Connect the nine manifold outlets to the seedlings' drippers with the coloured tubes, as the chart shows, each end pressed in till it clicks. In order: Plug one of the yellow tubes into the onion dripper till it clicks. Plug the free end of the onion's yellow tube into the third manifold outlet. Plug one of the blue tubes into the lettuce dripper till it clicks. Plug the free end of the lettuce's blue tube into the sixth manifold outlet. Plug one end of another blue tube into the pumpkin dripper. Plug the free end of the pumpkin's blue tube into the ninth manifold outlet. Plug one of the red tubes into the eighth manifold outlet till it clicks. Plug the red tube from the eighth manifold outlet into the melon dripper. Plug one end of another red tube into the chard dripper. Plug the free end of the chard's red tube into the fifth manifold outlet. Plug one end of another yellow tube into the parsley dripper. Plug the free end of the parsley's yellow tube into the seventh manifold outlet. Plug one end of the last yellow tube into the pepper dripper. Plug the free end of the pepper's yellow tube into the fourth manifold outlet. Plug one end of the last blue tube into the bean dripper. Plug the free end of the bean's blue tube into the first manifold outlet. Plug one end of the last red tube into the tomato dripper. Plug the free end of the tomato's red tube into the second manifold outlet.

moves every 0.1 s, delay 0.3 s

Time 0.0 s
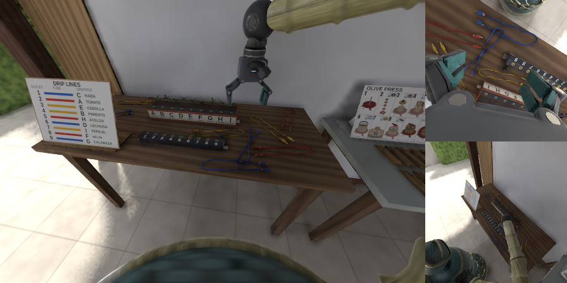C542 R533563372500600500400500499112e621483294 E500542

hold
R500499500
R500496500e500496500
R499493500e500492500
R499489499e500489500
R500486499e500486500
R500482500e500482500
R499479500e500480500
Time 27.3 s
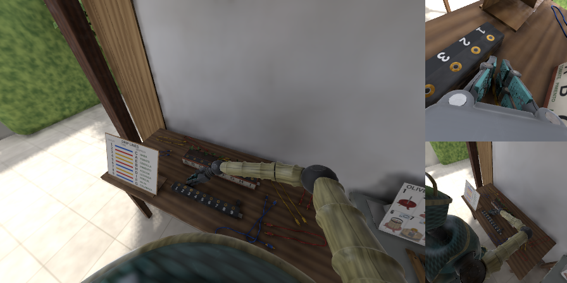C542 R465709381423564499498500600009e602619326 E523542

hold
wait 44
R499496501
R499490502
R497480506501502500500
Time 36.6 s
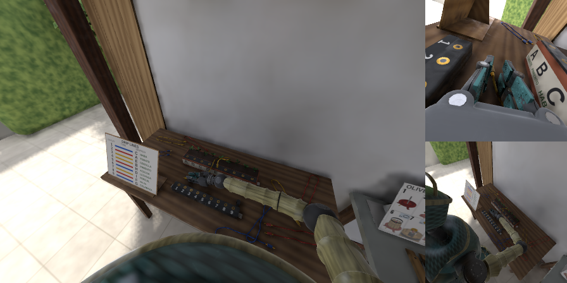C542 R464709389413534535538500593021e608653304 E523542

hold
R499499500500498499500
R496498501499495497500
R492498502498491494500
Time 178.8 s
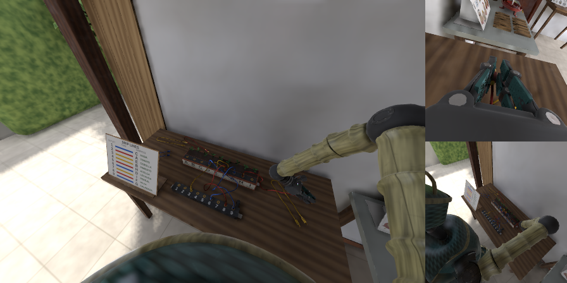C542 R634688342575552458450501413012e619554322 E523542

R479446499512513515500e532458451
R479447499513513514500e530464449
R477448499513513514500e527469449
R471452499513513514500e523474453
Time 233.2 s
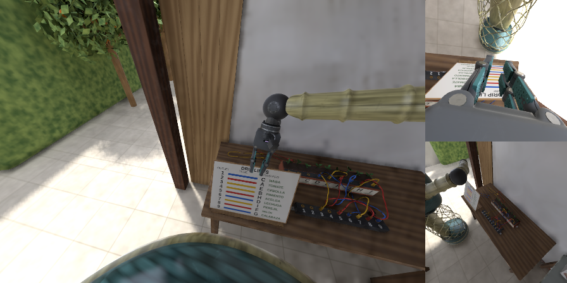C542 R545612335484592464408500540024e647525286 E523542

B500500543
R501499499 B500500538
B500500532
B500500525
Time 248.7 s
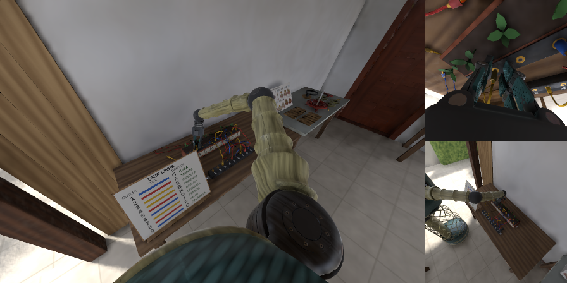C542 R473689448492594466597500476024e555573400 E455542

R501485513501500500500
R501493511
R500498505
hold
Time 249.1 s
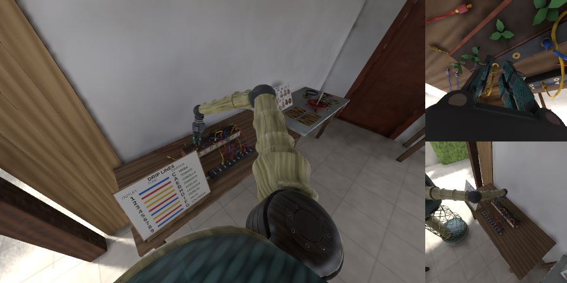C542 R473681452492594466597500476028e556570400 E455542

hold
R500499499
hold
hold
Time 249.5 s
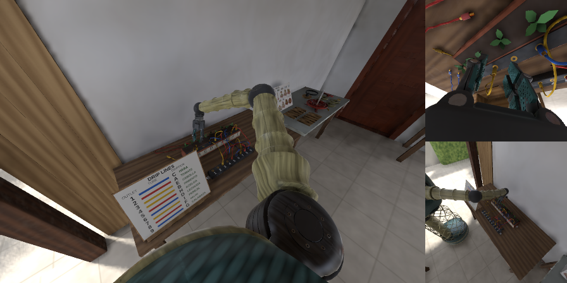C542 R474679455492594466597500476044e555570400 E455542

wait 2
R499503496501500499482
R499508493503500499500
R499512490504500499500
R499514489505500499500
R499512489
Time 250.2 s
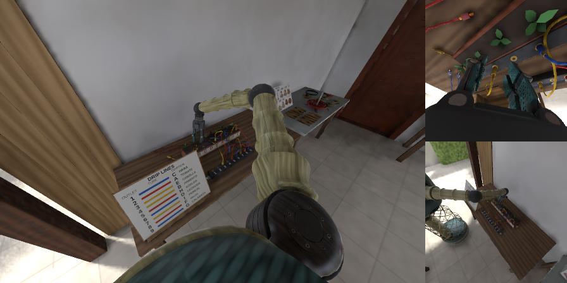C542 R474680455492594467597500476044e555570400 E455542

R498508490
R498506492e503505500
R498504494
hold
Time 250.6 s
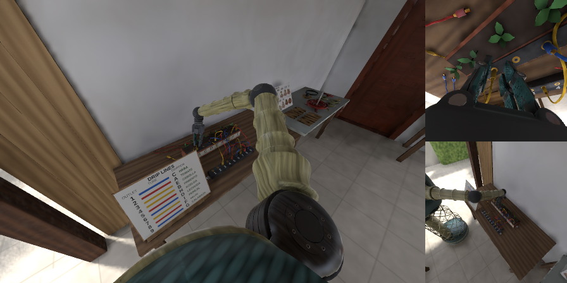C542 R473685450493596473597500476026e557569400 E455542

R499500498501500500500
R499500499501500500474
hold
hold
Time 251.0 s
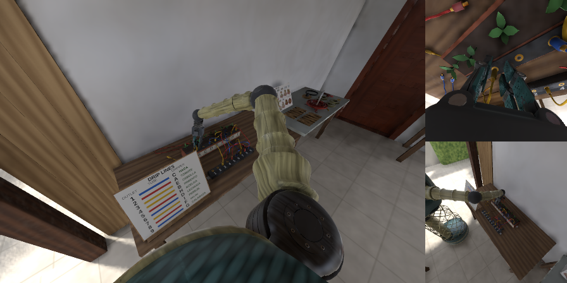C542 R473688448493596472597500476026e558571399 E455542

hold
hold
hold
R500501499
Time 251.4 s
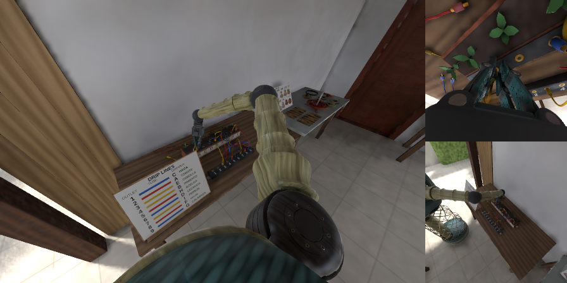C542 R473688448493596473597500476012e558571399 E455542

R500504499
R500507499
R500511499
R500514499
R500515500
hold
R500511500
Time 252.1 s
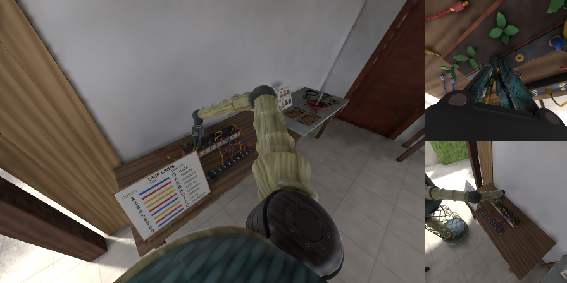C542 R473689449493596472597500476012e557572400 E455542

hold
hold
hold
R499502499
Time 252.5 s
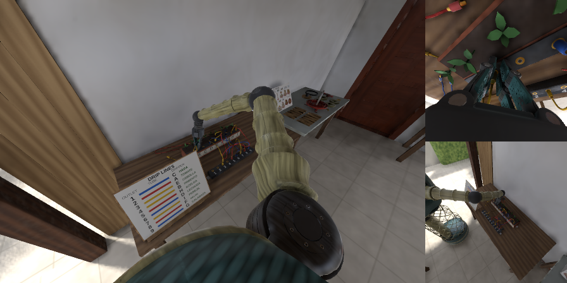C542 R473691448494596472597500476012e556572400 E455542

R499498499
hold
hold
R499497499500500500512
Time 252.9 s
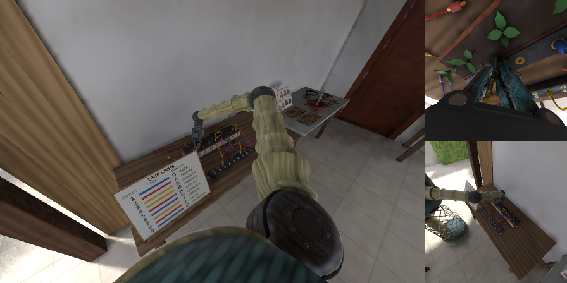C542 R473691448494596473597500476012e556572400 E455542

hold
hold
hold
R500499500
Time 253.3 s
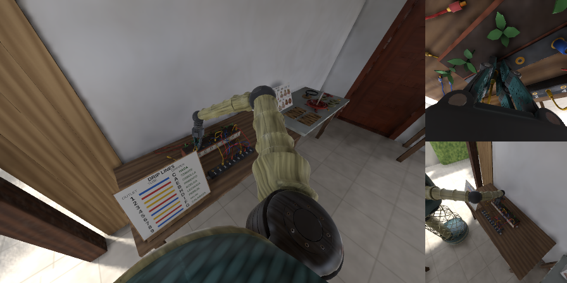C542 R473690448494596473597500476017e557572400 E455542

R500496501
R500491502
R501481504
R502472506
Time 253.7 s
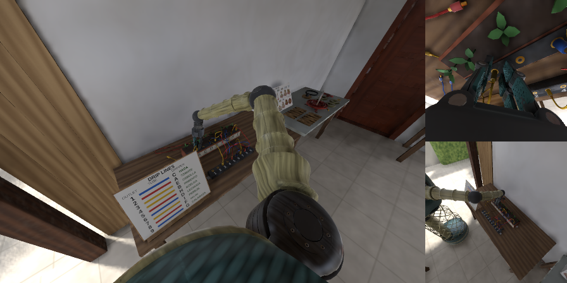C542 R473690448494596473597500476024e557572400 E455542

R502466507
R502463508e509488497
R501461509e508488497
R498463508501498499500e503488498
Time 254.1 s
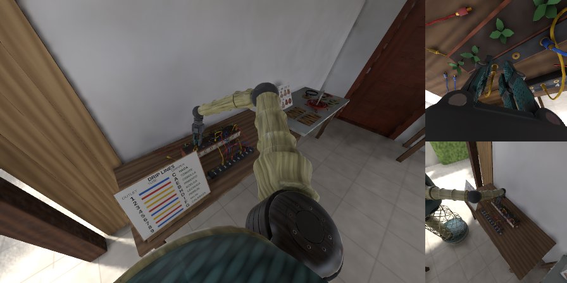C542 R473681451493596473597500476024e558568399 E455542

R486475505505491499500
R472492500509484498500
R456506494513477499500
R445513489515473500512
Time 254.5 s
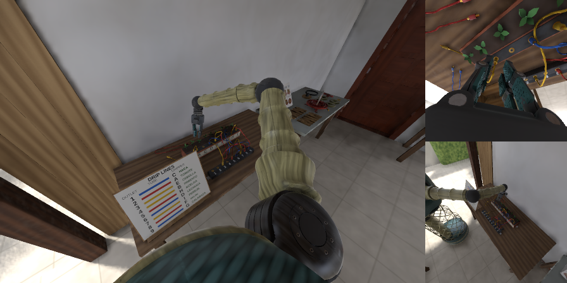C542 R473665454494597475598500479024e561563398 E455542

R441512486516472501500e461496503
R440509485517471503500e467496501
R441508485517471506500e470498501
R443510485516471508500
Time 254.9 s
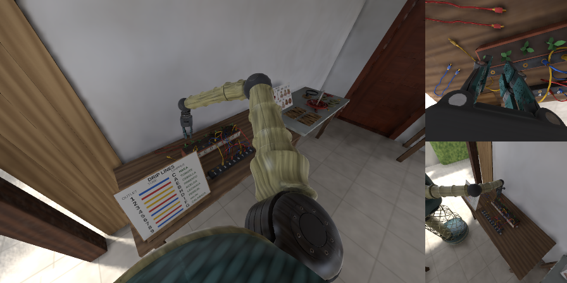C542 R454668452501600493599500514034e548559399 E455542

R451519486514471509500
R462527488512473510500
R474533490510476510500e498519502
R482535493509478510500e501524503
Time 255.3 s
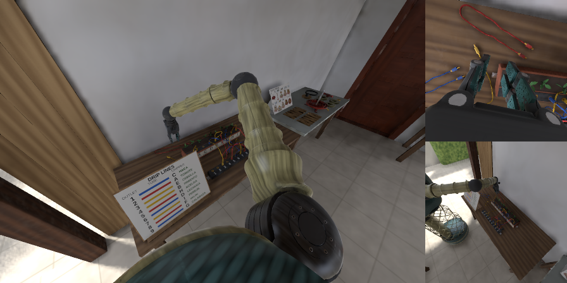C542 R429672446491598515584500555036e534558400 E455542

R487534494507481510500e503525503
R488531494506483509500e504523502
R490528494505484509500
R491524495504486508500
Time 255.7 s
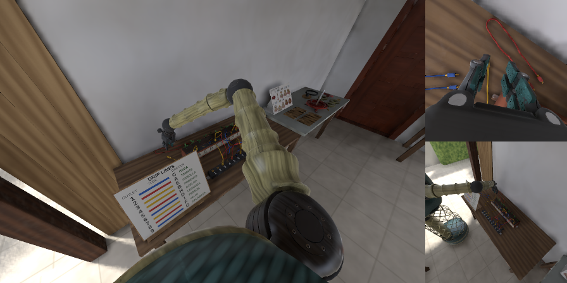C542 R418686443471593521560500580036e530565401 E455542

R495518498503490506500
R497511499502494504500
R499505499
hold
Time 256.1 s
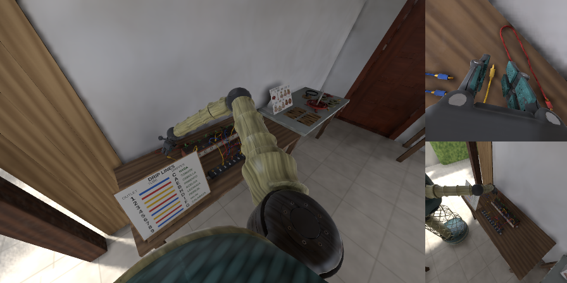C542 R413698441457588519541500591036e531574401 E455542

hold
hold
hold
hold
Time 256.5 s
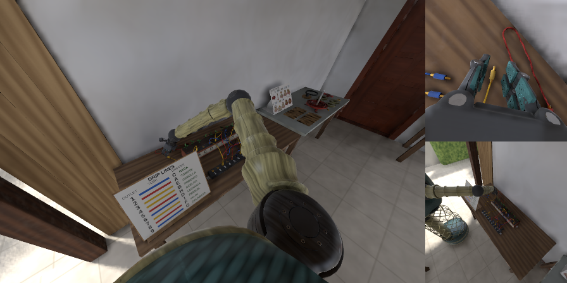C542 R413700441454587519537500593036e531577401 E455542

R500500499
hold
hold
R500500500
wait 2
R499502499498499496490
R499506500496499492500
R497509500495498488500e480507499
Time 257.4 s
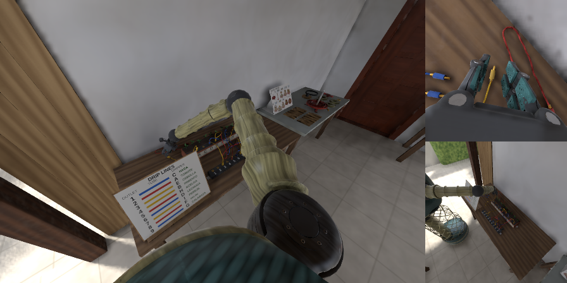C542 R413700441454587519537500593036e531577401 E455542

R496510498495498486500
R495510495496498489500
R498507498498499493500
R503504502
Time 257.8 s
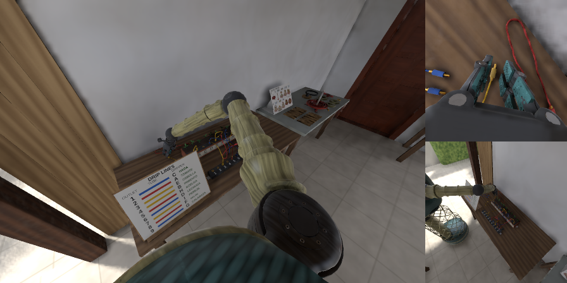C542 R413703441465593513535501594026e526578401 E455542

Re533556500
R501500501
hold
hold
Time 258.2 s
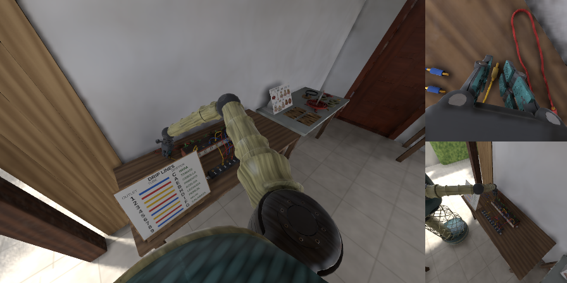C542 R412705441474596509534500594026e520581401 E455542

hold
hold
hold
R502501500500504500500
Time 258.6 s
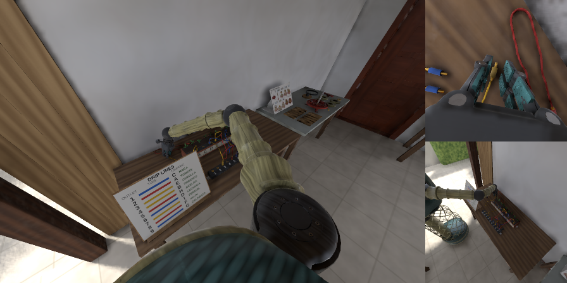C542 R412706441474596509534500594026e528594400 E455542

R503503501500509501500
R504504500501512502500
R504504499501514502500
R504506499501511501500
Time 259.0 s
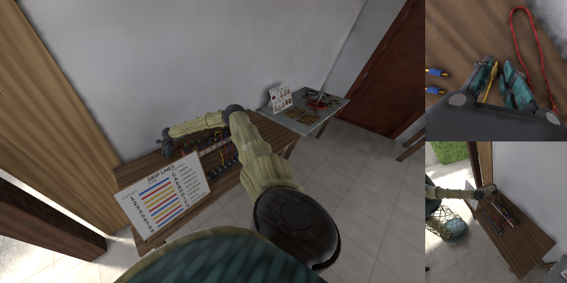C542 R413706441474596511538500592026e528594400 E455542

R502507500501507501500e500505500
R501506500
R500504500
R500502500
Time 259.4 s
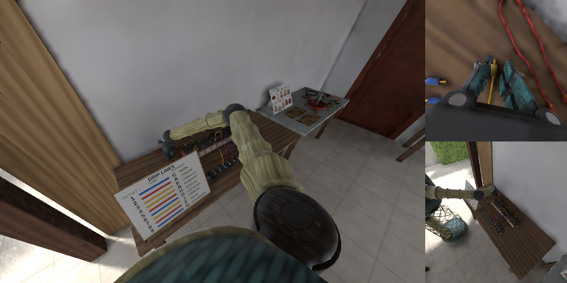C542 R414709441474595516554500584026e529593401 E455542

hold
hold
hold
R500501499500500500474
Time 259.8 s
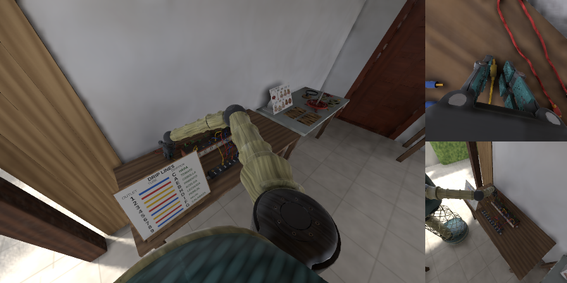C542 R415710441474595517555500584026e529594400 E455542

hold
hold
hold
hold
hold
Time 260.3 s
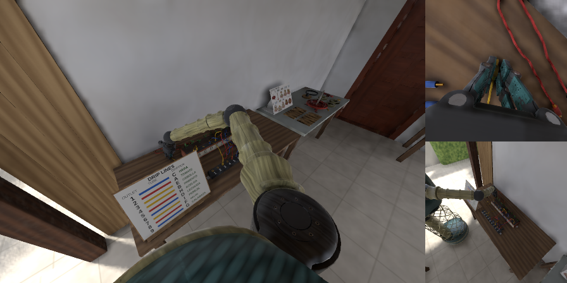C542 R415710441474595517555500584012e529594400 E455542

R500497500500504499500
R500492500500508500500
R499488499500512501500
R499487497501516501500e499495501
R498489496502518501500
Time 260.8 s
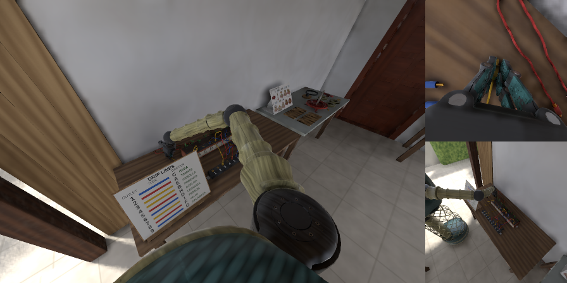C542 R415710441475595518557500582012e529594400 E455542

R498492495502518501500
R498493494502519502500
R498493493502520502500e494498500
R497492493503522501500e493500499
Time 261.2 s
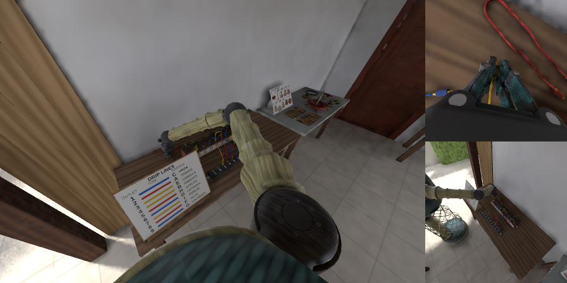C542 R414705440478594524574500568012e529591401 E455542

R498493494504524501500e489501499
R500497496504526501500e485502499
R502500499503526501500e486504498
R503501501502525500500
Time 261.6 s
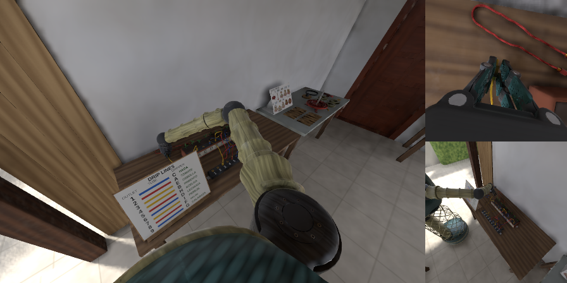C542 R414702438484593533591500542012e526590401 E455542

R503502502503525499500
R503504501503525499500e480508497
R503502501503525499500e483510496
R504502501502523499500
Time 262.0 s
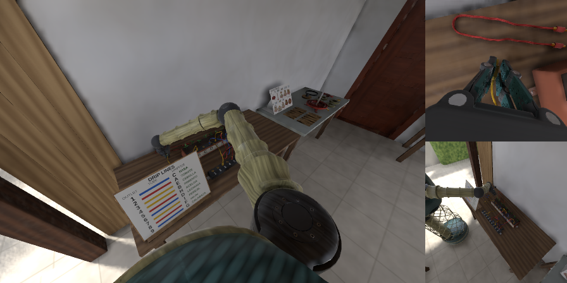C542 R414702437497591541600501505012e520592400 E455542

R503502503502519499500
R504507507502510499500
R504508512501501500500
R505509514501497500500
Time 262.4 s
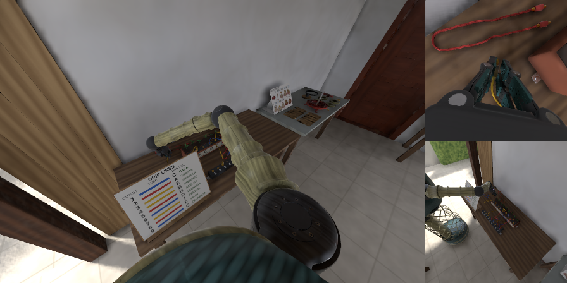C542 R416704438514589543595500469012e513595398 E455542

R504509512500495500500e504507500
R502508506
R501505502
R500502499
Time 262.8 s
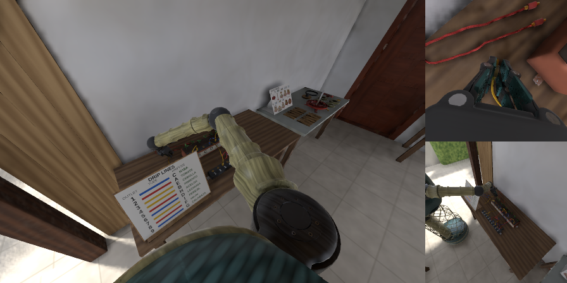C542 R418707443518588543593500462012e510597398 E455542

hold
hold
hold
Re498495500
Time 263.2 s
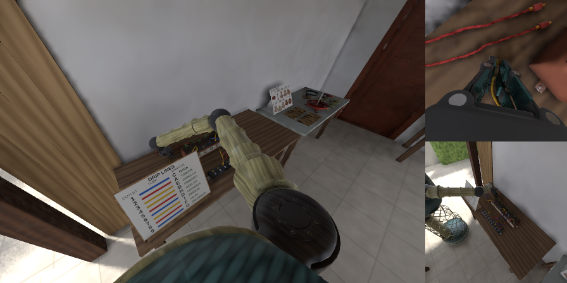C542 R418709445516588544594500465012e511598397 E455542

R499500499e490484500
Re484474499
Re482472498
R499498499500500500500e482475498
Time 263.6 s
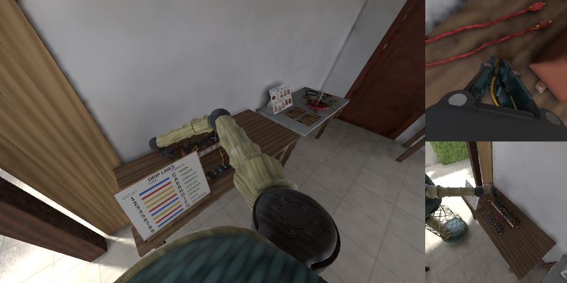C542 R419710445516588544594500465012e510598397 E455542

Re480475496
Re478475495
R499499500e477475494
R500501498
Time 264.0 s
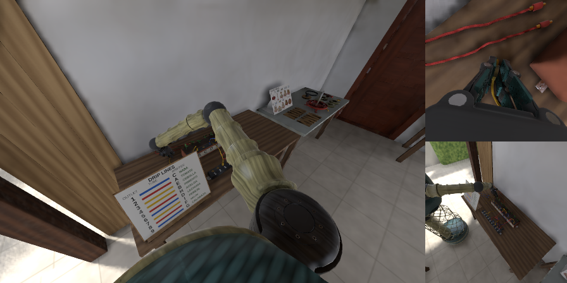C542 R418710445516588544594500465012e503587397 E455542

R499499499
hold
hold
Re456463482
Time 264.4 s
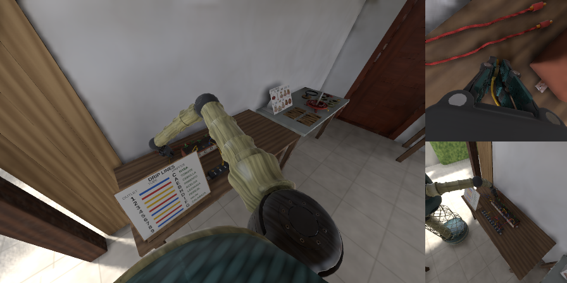C542 R418710445516588544594500465012e495578395 E455542

Re432449468
Re448465473
hold
hold
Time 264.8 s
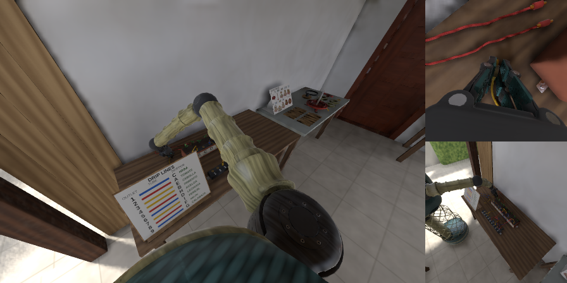C542 R418711444516589543594500465012e489575392 E455542

hold
hold
hold
hold
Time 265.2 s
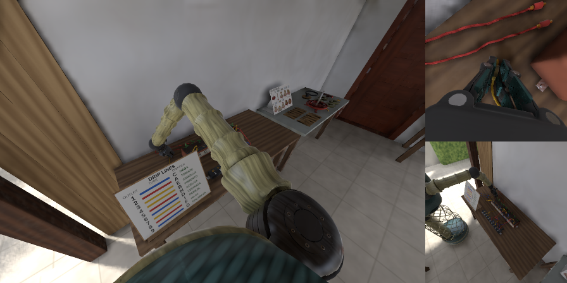C542 R418709445516588544594500465012e477564386 E455542

hold
hold
hold
R499499499500500500510
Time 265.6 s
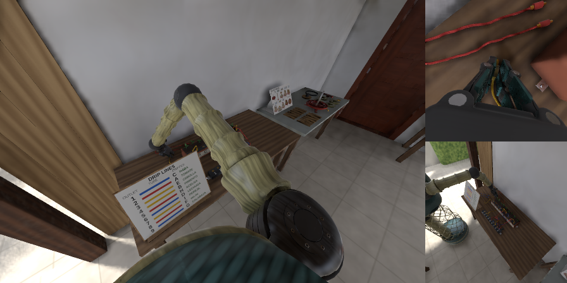C542 R419709445516588544594500465012e477564386 E455542

R499499499500500500509
hold
hold
hold
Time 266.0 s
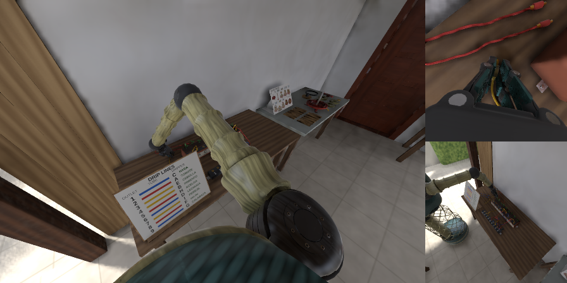C542 R418709445516588544594500465014e477564386 E455542

R500499499504500498500
R500499498509500497500
R499499497513500495500
R499499496515500494500
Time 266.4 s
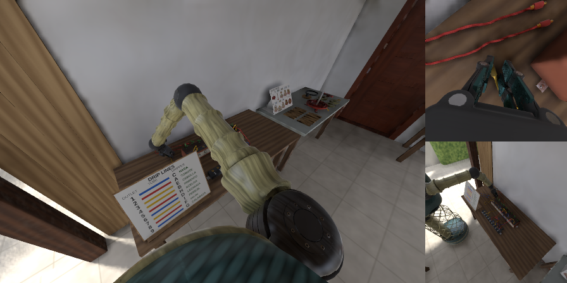C542 R418709445516588544594500465021e477564386 E455542

R499500496517500493500
R499500497518500493500e465511476
R499500497518500493500
R499501497518501493500
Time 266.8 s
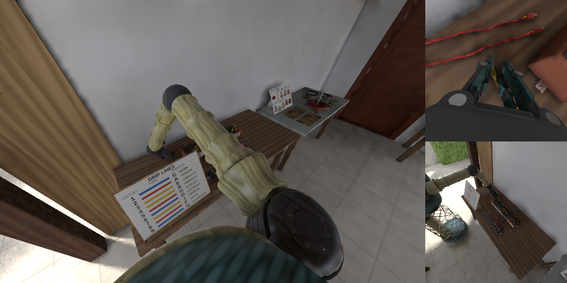C542 R418709444521578558594500466021e465564379 E455542

R499501496518501494500
R499501496517500494500e477524480
R499501497515500494500
R500501498513500495500
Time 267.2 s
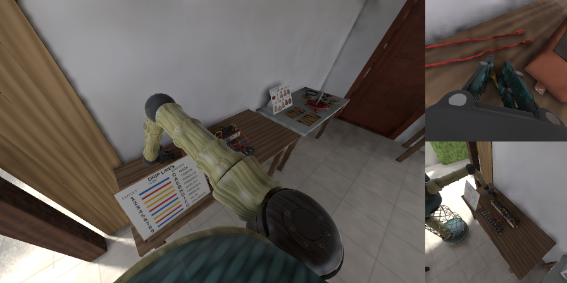C542 R418708443528558576594500466021e451569369 E455542

R500503498508500497500
R500505499
hold
hold
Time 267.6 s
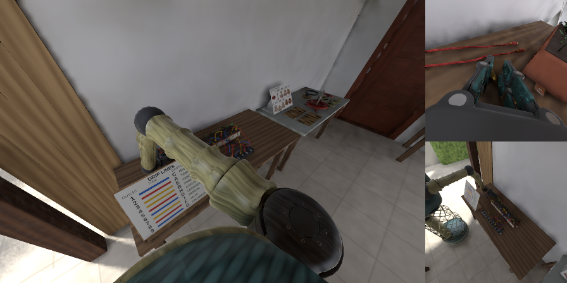C542 R417708442532537587594500466021e442578361 E455542

hold
hold
hold
R501503501500497500506
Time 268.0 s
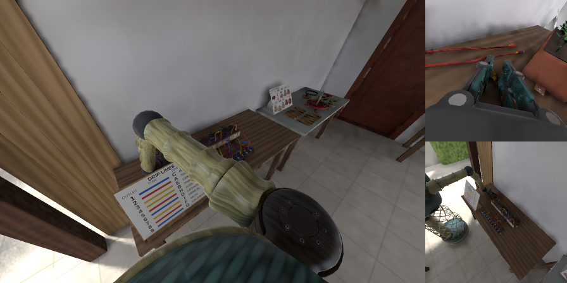C542 R417708442532534588594500466021e441580360 E455542

R501502502499492501500
R502501503498488501500
R503499503497486501500e503484503
R502498504497485501500
